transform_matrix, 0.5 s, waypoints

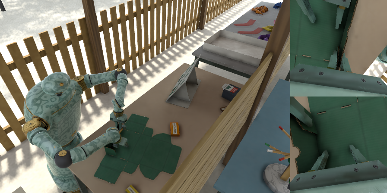R 582 -21 17, 0 39 -92, 100 0 0, 70. L 518 72 51, 1 -21 -98, -100 0 -1, 12. Base. Camera 1064 -775 1178, -28 71 -65, 94 35 -3
right matrix: -0.001 1.000 0.001 0.582 0.923 0.001 0.385 -0.021 0.385 0.002 -0.923 0.017; gripper: 0.070
left matrix: 0.001 -1.000 0.006 0.518 -0.977 -0.002 -0.212 0.072 0.212 -0.005 -0.977 0.051; gripper: 0.012
base: 0.000 0.000 0.000

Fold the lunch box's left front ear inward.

right matrix: -0.001 1.000 -0.008 0.579 0.926 0.004 0.378 -0.020 0.378 -0.007 -0.926 0.001
left matrix: -0.076 -0.997 0.013 0.527 -0.977 0.072 -0.199 0.081 0.198 -0.028 -0.980 0.106; gripper: 0.050
